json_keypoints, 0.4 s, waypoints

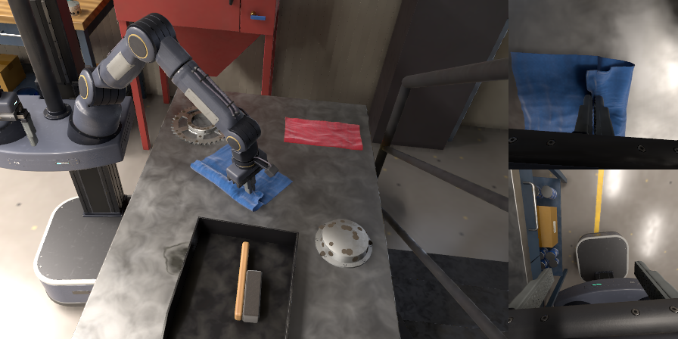R 373 58 245, 0 0 -100, 0 -100 0, 110. L 332 637 30, -10 12 -99, 66 -73 -16, 2. Camera 1137 570 903, -71 7 -70, 5 100 4
{"right": {"points": [372.9, 58.5, 364.7, 372.6, 123.3, 244.6, 372.7, -6.7, 244.8]}, "left": {"points": [344.2, 622.5, 148.3, 338.9, 628.6, 28.1, 324.3, 644.9, 31.6]}}

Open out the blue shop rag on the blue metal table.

{"right": {"points": [372.9, 58.6, 364.6, 372.6, 123.4, 244.5, 372.7, -6.6, 244.8]}, "left": {"points": [337.1, 629.7, 144.9, 328.1, 640.1, 25.3, 315.0, 654.7, 29.2]}}
